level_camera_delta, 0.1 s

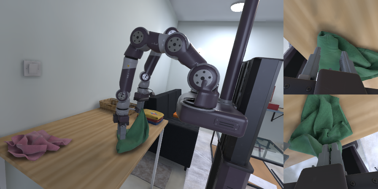R 25 276 835, -1 100 0, 62 0 78, 7. L -58 370 681, 7 100 4, -39 -1 92, 42. Base. Camera 463, 3 19 98, 99 -14 0

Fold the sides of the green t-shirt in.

R500500500500500500498 L504499501497485505500
